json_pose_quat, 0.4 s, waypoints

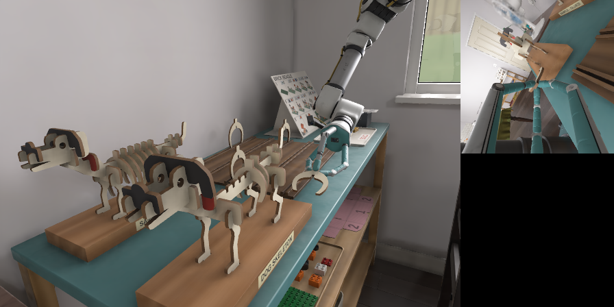R 309 -229 81, 49 82 -30, -16 -26 -95, 3, tips 0 -10 200, 6 3 199, -6 3 199. Base. Camera 471 459 342, 6 -95 -29, -100 -4 -5
{"arm": {"position": [0.309, -0.229, 0.081], "rotation": [0.571, -0.777, 0.215, -0.156], "gripper": 0.003, "thumb": [0.000, -0.010, 0.200], "index": [0.006, 0.003, 0.199], "middle": [-0.006, 0.003, 0.199]}, "base": [0.000, 0.000, 0.000]}

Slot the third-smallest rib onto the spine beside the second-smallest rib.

{"arm": {"position": [0.309, -0.233, 0.166], "rotation": [0.413, -0.814, 0.366, -0.181], "gripper": 0.006, "thumb": [0.000, 0.007, 0.193], "index": [0.003, -0.010, 0.196], "middle": [-0.003, -0.010, 0.195]}}
